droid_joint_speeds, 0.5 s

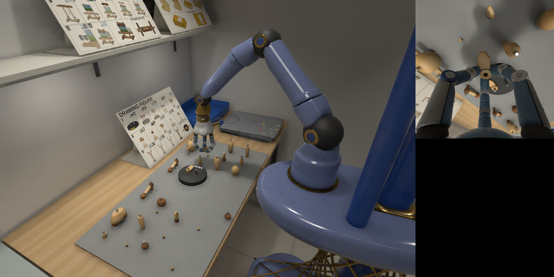R joints 35 43 25 101 -26 41 -107, 520 -138 904, 1 -1 -100, -34 94 -1, 15, tips 0 -16 146, 16 9 146, -10 6 144. Torso joints 591. Base. Camera 111 728 1514, 36 -79 -50, -92 -40 -3

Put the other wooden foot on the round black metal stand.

[-0.22, 0.05, 0.15, 0.16, -0.25, -0.11, -0.29, 1.00, 0.002, -0.002, 0.000, 0.004, 0.000, 0.000, -0.006, 0.002, 0.002, 0.000, 0.000, 0.000, 0.000]
